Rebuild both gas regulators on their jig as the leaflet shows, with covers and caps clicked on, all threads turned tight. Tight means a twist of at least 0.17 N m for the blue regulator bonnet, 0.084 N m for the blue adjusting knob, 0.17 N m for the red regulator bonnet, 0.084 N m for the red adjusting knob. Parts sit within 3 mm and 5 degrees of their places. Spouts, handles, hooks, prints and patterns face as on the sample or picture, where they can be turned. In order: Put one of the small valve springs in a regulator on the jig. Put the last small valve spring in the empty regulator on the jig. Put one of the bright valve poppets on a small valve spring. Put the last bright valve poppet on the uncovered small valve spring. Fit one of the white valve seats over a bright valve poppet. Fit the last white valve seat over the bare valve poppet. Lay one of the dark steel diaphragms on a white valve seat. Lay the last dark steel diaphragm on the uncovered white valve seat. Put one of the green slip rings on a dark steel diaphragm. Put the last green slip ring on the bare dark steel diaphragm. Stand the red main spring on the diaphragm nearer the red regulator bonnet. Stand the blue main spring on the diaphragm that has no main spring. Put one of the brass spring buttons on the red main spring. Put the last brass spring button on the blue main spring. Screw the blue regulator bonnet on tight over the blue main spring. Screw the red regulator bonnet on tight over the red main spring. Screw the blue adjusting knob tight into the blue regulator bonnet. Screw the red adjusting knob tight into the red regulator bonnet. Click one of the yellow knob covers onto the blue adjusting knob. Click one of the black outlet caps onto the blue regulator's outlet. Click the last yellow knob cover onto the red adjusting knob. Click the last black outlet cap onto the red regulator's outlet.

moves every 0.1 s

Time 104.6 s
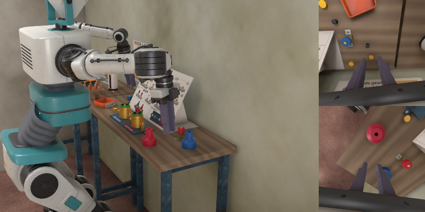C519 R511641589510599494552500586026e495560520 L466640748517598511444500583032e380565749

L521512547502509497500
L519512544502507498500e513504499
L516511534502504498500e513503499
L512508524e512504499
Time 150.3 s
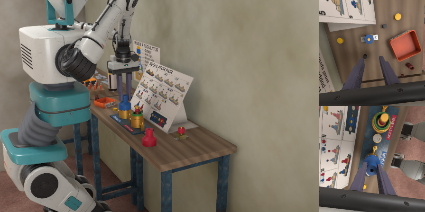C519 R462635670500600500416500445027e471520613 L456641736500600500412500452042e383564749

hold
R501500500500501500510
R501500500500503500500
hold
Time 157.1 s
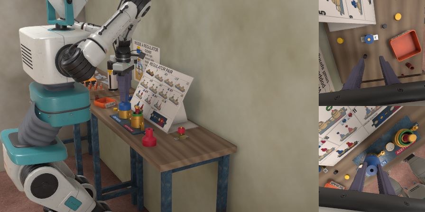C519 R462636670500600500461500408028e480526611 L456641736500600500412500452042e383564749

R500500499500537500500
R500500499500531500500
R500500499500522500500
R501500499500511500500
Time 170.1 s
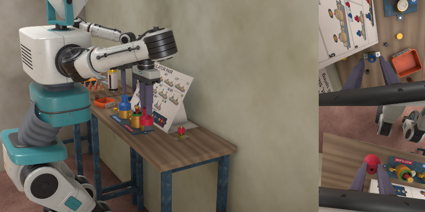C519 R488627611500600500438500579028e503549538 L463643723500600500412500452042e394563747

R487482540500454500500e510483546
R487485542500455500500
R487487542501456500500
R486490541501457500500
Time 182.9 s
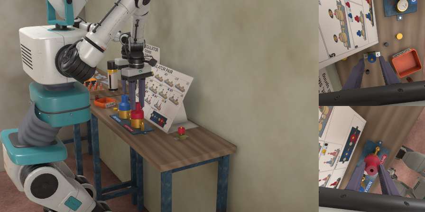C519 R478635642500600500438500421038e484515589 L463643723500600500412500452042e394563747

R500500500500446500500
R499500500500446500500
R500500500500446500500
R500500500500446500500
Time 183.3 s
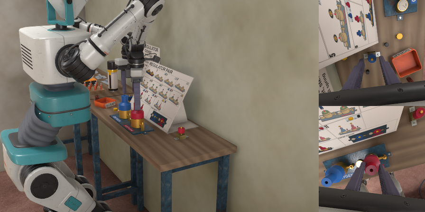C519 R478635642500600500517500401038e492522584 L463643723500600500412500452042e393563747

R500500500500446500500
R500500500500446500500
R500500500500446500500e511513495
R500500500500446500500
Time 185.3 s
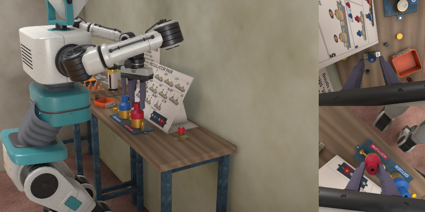C519 R478635642500600500409500541038e509549576 L463643723500600500412500452042e394563747

R499500500500469500500
R500500500500483500500
R501500499500498500500
R501500499500522499500
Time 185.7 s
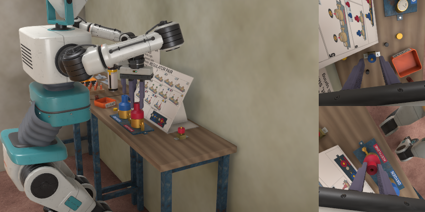C519 R478635642500600500404500527028e509550576 L463643723500600500412500452042e394563747

R501500499499544500500e497491502
R501500499500554500490
R501500499500556500500
R501500499500556500500e496491502
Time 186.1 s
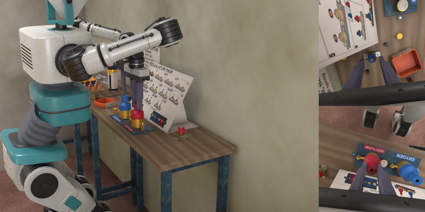C519 R478635642500600500451500587028e508547576 L463643723500600500412500452042e394563747

R501500499500556500500
R501500499500556500500
R501500499500556500500e495489502
R501500499500556500500
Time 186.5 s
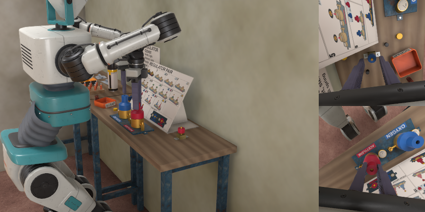C519 R478635642500600500532500595028e507543577 L463643723500600500412500452042e394563747

R501500499500556500500
R501500499500556500500e494488503
R501500499500556500500
R501500499500556500500e493487503
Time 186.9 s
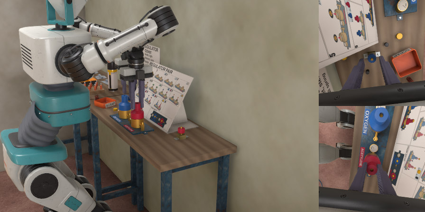C519 R478635642500600500592500540028e504538578 L463643723500600500412500452042e394563747

R501500499500556500500
R501500499500556500500
R501500499500556500500e491486504
R501500499500555500500
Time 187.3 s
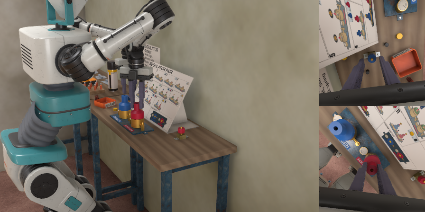C519 R478635642500600500591500459028e501533580 L463643723500600500412500452042e394563747

R501500499500556500500
R501500499500556500500e488484505
R501500499500556500500
R501500499500556500500
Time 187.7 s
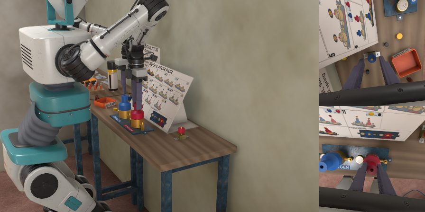C519 R478635642500600500531500405028e496526583 L463643723500600500412500452042e394563747

R501500499500556500500
R501500499500556500500e482482509
R501500499500556500500
R501500499500556499500
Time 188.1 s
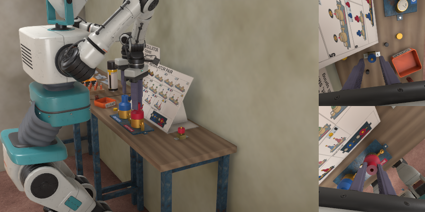C519 R478635642500600500450500413028e489519586 L463643723500600500412500452042e394563747

R501500499500554499500
R501500499500544499500
R501500499500532500500
R501500499500518500500
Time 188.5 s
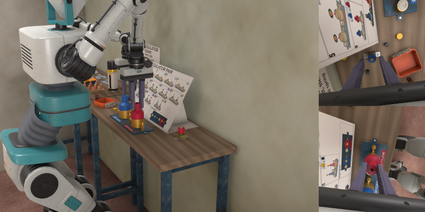C519 R478635642500600500411500454028e482514590 L463643723500600500412500452042e394563747

hold
hold
R501500499500502499510
R501500499500503499500
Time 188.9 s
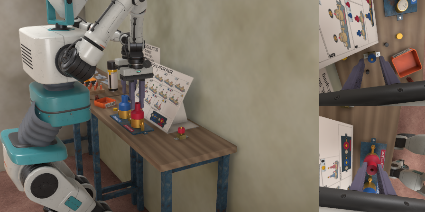C519 R478635642500600500409500458028e481513591 L463643723500600500412500452042e394563747

R501500499499503500500
R501500500500498500500
R500500501500478500500
R500500500500457500500
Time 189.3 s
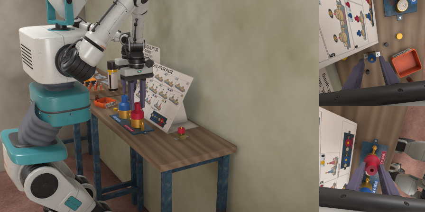C519 R478635642500600500421500439038e482514590 L463643723500600500412500452042e394563747

R500500500500447500500
R500500500500446500500
R500500500501446500500
R500500500501446500500
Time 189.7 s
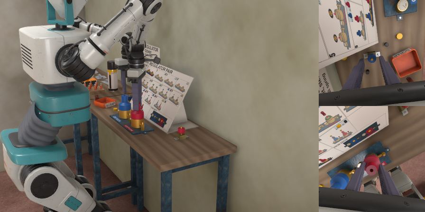C519 R478635642500600500492500400038e491521585 L463643723500600500412500452042e394563747

R500500500500446500500
R500500500500446499500
R500500500500446500500
R500500500500445500500
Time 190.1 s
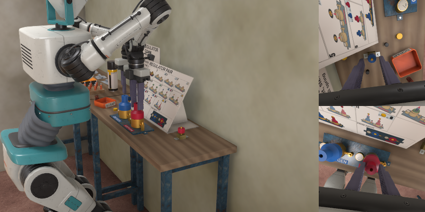C519 R478635642500600500568500427038e498529581 L463643723500600500412500452042e394563747

R500501501500445500500e510513495
R499501500500446500500
R500500500500446500500
R500500500500446500500e507512496
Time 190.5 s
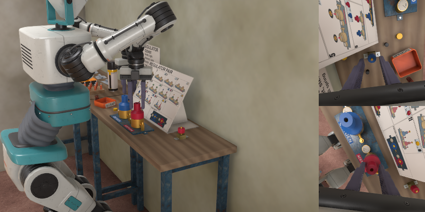C519 R478636642500600500600500491038e502535579 L463643723500600500412500452042e394563747

R500500500500446500500
R500500500500445500500
R500500500500445500500e506511498
R500500500500446500500
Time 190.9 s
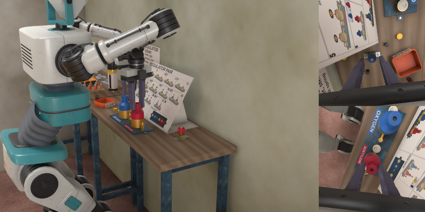C519 R478635642500600500566499575038e505540578 L463643723500600500412500452042e394563747

R500500500500446500500
R500501500499446500500e504509499
R500500500499446500500
R500500500500447500483
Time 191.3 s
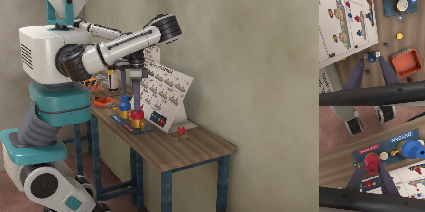C519 R478635642500600500490500599038e507545577 L463643723500600500412500452042e394563747

R500500500500457500500e503507498
R500500500500469500500
R499500501500483500500
R500500500500498500500
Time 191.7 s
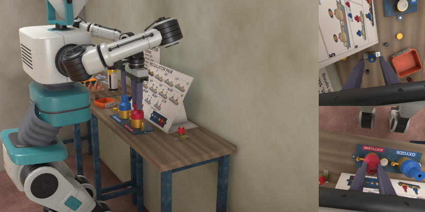C519 R478635642500600500453500588028e508547577 L463643723500600500412500452042e394563747

R500500499500520500500
R500500499500540500500e496491502
R500500499500548500500
R500500499500550500490
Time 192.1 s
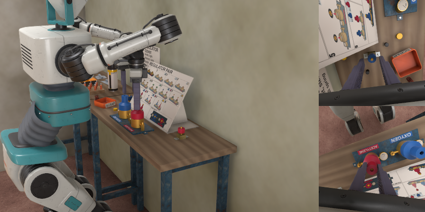C519 R478635642500600500509500600028e507545577 L463643723500600500412500452042e394563747

R500500499500550500500e496490502
R500500499500550500500
R500500499500549500500
R500500499500549500500e495489501
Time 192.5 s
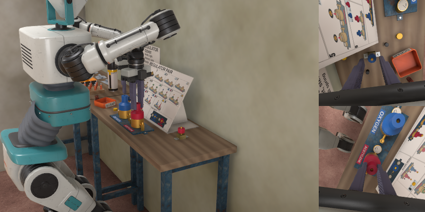C519 R478636642500600500575500566028e506541578 L463643723500600500412500452042e394563747

R500500500500550500500
R501500500500550500500 L500501500
R501500500500549500500e493488503 L500507500
R501500500500549500500 L500513500
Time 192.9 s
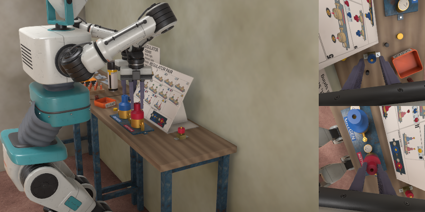C519 R478636642500600500600500497028e503536579 L463645723500600500412500452042e394564747

R501500500500549500500 L500516500
R501500500500549500500 L500515500
R501500500500550500500e491486504 L500510500
R501500500500550500500 L500505500500500499480
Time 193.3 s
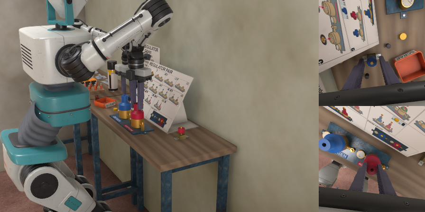C519 R478636642500600500570500429028e500531581 L463650723500600500412500452042e394566747

R501500500500550500500
R501500500500550500500 L500501500
R501500499500551500500e486483507
R501500499500549500500 L500500500500500501492
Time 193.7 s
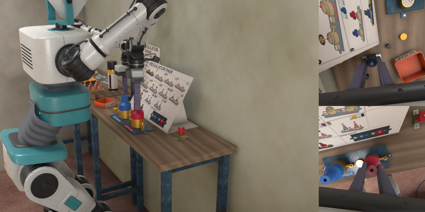C519 R478636642500600500504500400028e495525583 L463651723500600500412500452027e394567747

R500500499500541500500
R500500499500530500500 L500500500500500500500
R500500499500516500500 L500500500500500499504
hold
